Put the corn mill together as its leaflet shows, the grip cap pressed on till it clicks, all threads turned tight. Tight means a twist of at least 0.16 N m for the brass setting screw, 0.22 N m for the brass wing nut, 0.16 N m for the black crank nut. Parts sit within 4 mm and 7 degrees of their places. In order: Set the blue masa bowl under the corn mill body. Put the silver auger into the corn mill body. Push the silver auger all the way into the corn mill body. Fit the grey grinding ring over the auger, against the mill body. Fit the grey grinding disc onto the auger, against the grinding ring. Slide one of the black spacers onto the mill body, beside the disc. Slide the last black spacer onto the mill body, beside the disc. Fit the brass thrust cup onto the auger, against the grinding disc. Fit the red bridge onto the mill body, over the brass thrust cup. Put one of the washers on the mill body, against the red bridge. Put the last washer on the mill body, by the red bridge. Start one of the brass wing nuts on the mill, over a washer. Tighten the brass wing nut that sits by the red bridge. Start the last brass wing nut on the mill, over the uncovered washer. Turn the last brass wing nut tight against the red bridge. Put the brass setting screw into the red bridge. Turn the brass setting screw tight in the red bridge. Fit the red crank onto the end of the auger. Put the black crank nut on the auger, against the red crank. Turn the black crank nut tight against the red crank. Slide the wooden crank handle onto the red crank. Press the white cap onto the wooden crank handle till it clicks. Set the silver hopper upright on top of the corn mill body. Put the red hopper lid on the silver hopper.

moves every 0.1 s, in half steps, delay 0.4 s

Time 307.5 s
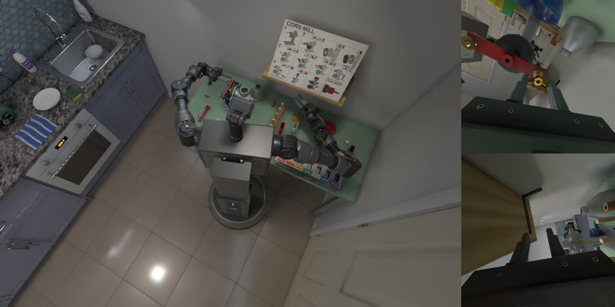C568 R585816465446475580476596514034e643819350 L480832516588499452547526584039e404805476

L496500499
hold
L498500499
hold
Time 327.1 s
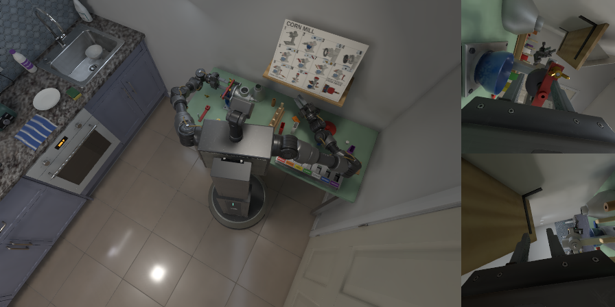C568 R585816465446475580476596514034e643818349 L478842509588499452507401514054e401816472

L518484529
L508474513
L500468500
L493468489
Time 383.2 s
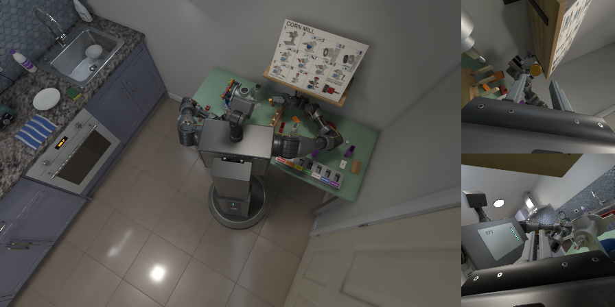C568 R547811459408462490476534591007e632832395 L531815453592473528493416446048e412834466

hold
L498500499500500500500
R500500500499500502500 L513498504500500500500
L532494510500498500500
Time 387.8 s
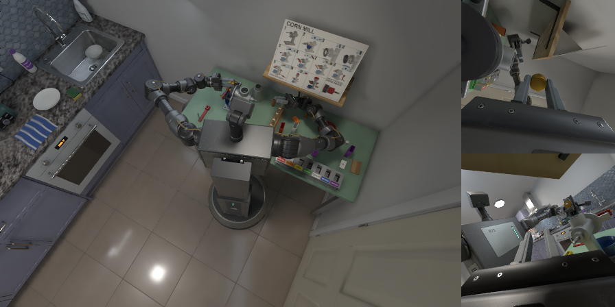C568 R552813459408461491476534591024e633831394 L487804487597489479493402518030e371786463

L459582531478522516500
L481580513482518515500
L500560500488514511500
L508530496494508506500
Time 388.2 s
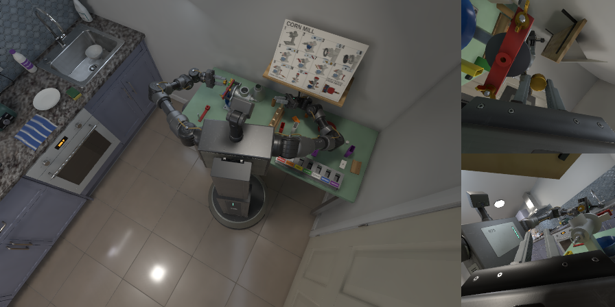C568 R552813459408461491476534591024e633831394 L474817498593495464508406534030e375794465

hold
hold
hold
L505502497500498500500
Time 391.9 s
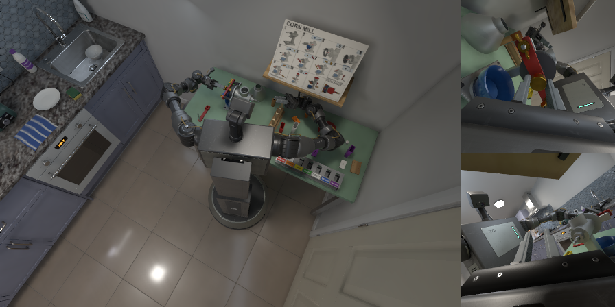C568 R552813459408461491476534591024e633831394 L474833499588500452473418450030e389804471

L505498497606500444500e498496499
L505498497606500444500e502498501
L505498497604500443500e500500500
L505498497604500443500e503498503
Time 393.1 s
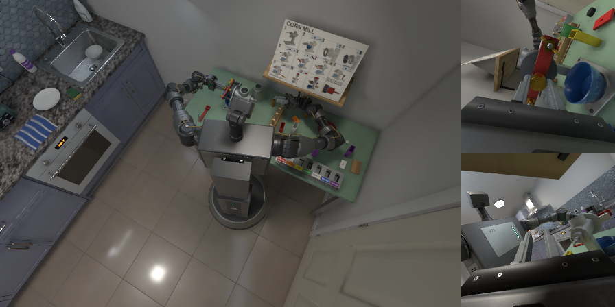C568 R552813460408461491476534591024e633830394 L474833499588500452502600503030e394806473

hold
hold
hold
L503498499500500500511
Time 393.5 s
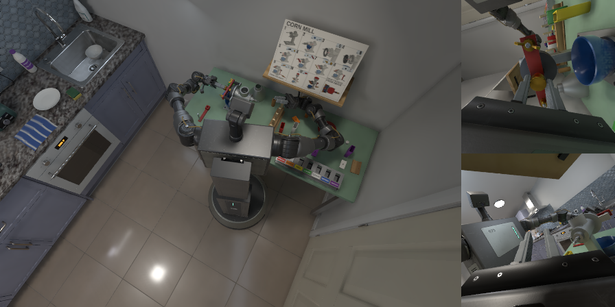C568 R552813460408461491476534591024e633831394 L474833499588500452522590539030e396808473

hold
hold
hold
L500502500
hold
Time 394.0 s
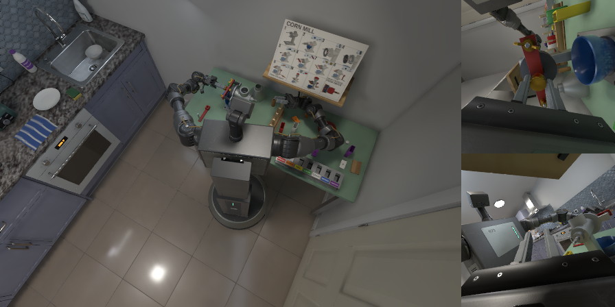C568 R552813460408461491476534591024e633831394 L474833499588500452522589539030e396808473

L500500500479500512500
L501498498441500532500
L501498498411500547500
L498500499401500554500
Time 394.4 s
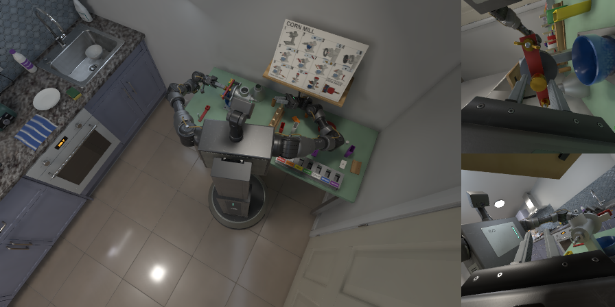C568 R552813459408461491476534591024e633831394 L475833499588500452522589540041e396808473

L497500501399500553500
L499500502401500554500
L500500500399500553500
L500498500401500554500
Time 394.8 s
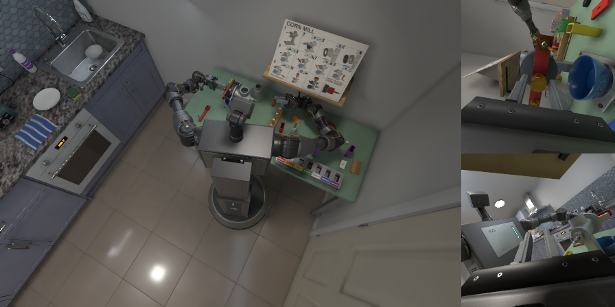C568 R552813459408461490476534591024e633831394 L475833499588500452499600498041e393806472

L501500498399498553500
L500500500401498554500
L498500499399500553500
L498500499399500553500
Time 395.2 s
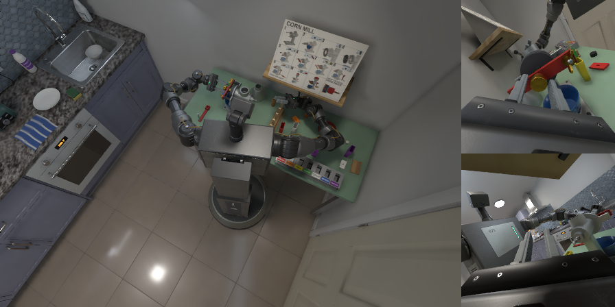C568 R552813459408461490476534591024e633831394 L475833499588500452465568435041e388803471

L500500500399500553500
L502500501401500554500
L500500500401500554500
L500500500401500554500
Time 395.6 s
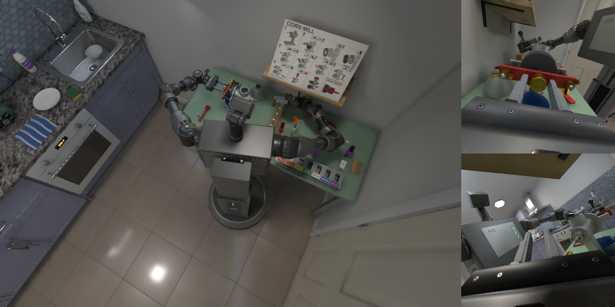C568 R552813459408461490476534591024e633831394 L475833499588500452453494412041e385803469

L500500500399500553500
L500500500399500553500
L500500500401500554500
L500500500401500554500
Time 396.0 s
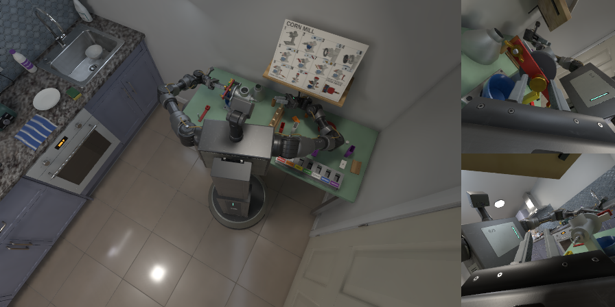C568 R552813459408461490476534591024e633831394 L475833499588500452465431436041e383803468

L500500500401500554500
L500500500399500553500
L500500500399500553500
L501500498401500554500
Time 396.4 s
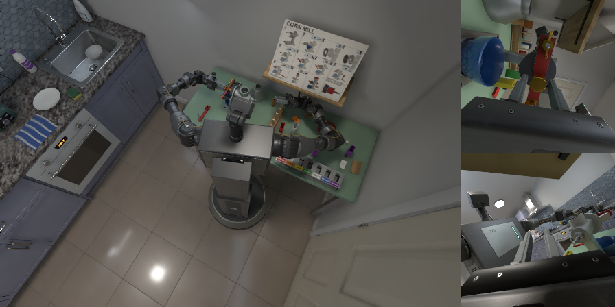C568 R552813459408461491476534591024e633831394 L475833499588500452504400508041e383804468

L500498500401500552500
L500498500401500552500
L500500500399500553500
L500500500399500553500
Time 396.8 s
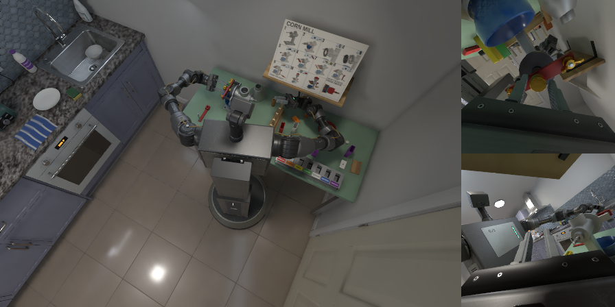C568 R552813459408461491476534591024e633831394 L475833499588500453534430563041e384806468

L501500498399500553500
L501500498401502552500
L501498498399502552500e522498511
L500498500401500552500e511498506
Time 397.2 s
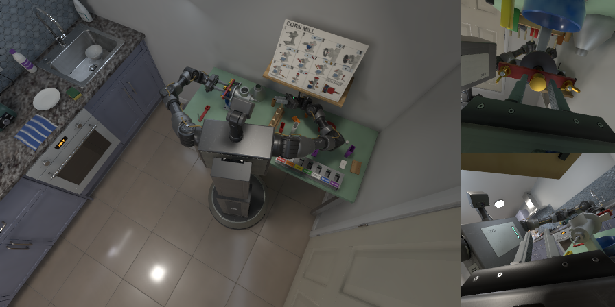C568 R552813459408461490476534591024e633831394 L475833499588500453547502588041e388808469

L500500500401500554500e502498501
L500500500399500553500e502498501
L501500498397500553500e501502503
L500500500399500553500e500500500
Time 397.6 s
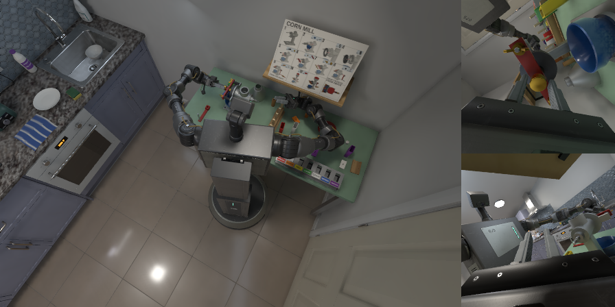C568 R552813459408461491476534591024e633831394 L475833499588500453529580553041e392809471

L500500500401500554500e500500500
L498498499399500553500e506498502
L501500498399500553500e511500504
L500500500399500552500e511500504
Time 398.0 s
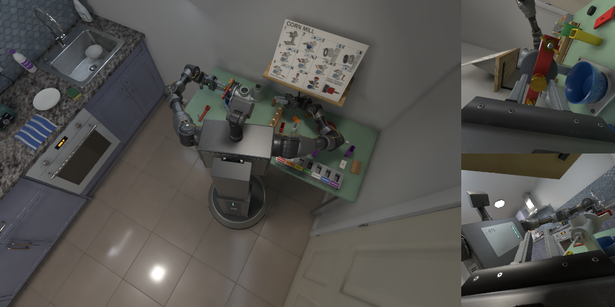C568 R552813459408461490476534591024e633830394 L475833499588500453493599486041e393809471

L500500500414500546500
L501500498444500530500
L503500499470500515500
hold
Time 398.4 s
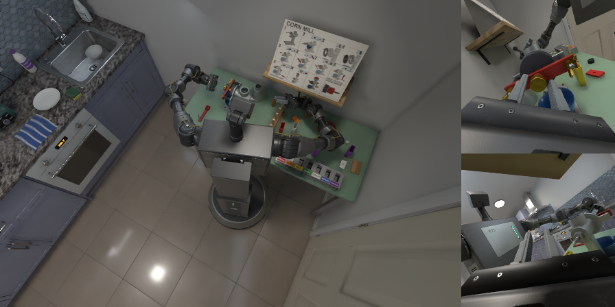C568 R552813459408461490476534591024e633830394 L475833499588500452461558428041e394808472

hold
hold
L498500499500500500460
hold
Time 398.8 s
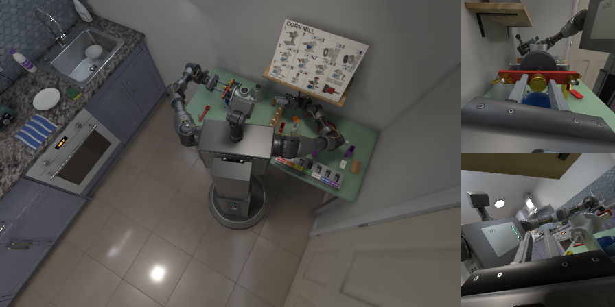C568 R552813459408461490476534591024e633830394 L475833499588500453453520414041e397808473

L500500500
hold
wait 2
L500500500523500488500
L500500500560500469500
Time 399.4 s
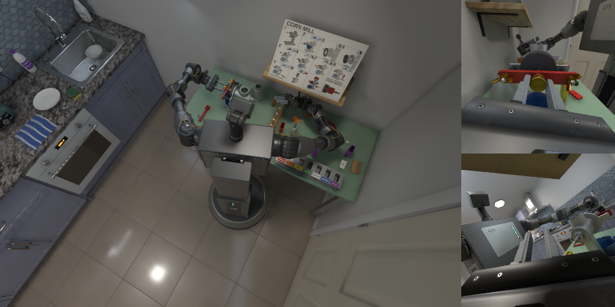C568 R552813459408461490476534591024e633830394 L475833499588500453454520414031e397808473

L500500500591500454500
L500500500601500447500
L500500500604500445500
L500500500603500447500
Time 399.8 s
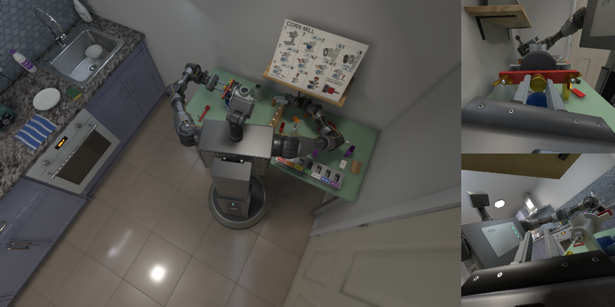C568 R552813459408461490476534591024e633830394 L475833499588500453455531416030e397808473

L500500500603500447500
L500500500604500445500
L500500500603500447500
L500500500603500447500
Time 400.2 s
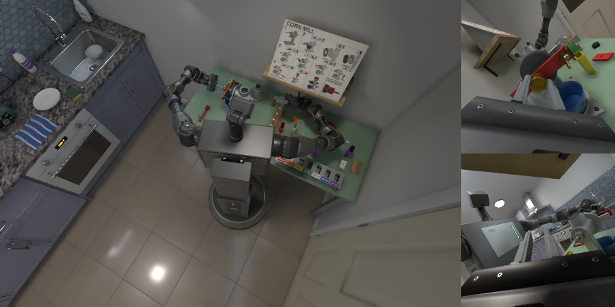C568 R552813459408461490476534591024e633830394 L475833499588500453479589460030e391809471

L500500500603500447500
L500500500603500447500
L500498500603498447500
L500498500603498447500
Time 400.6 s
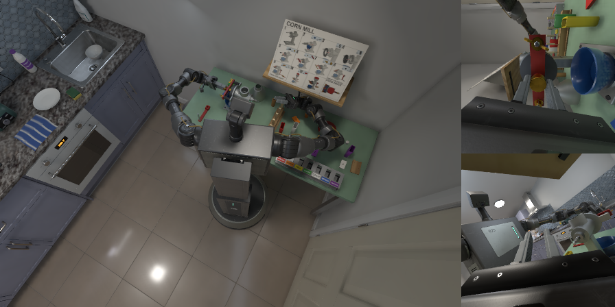C568 R552813459408461490476534591024e633830394 L475833499588499452517594530030e387807469

L500498500601498448500
L500498500603498447500
L500498500603498447500
L500498500604498445500
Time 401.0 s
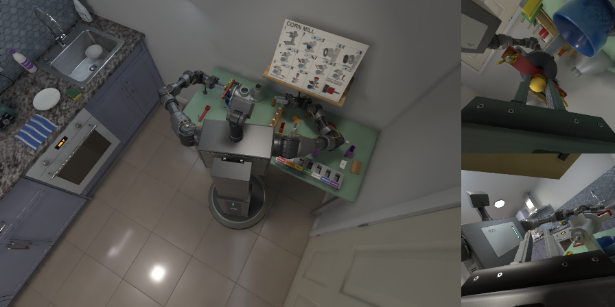C568 R552813459408461491476534591024e633830394 L475833499588499452544540580030e384806468

L500498500602500445500
L500498500602500445500
L500498500602500445500
L500498500601500447500
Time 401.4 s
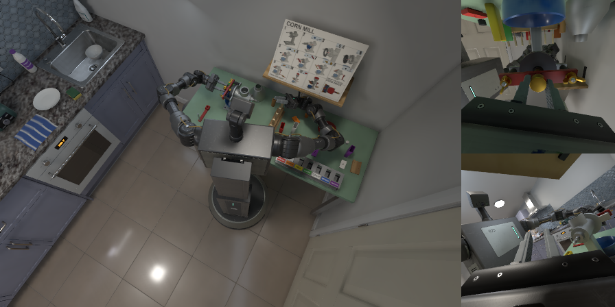C568 R552813459408461491476534591024e633830394 L475833499588501452546471584030e383804468

L500498500602500445500e514498509
L500500500601500447500
L500500500604500445500
L500500500601500447500
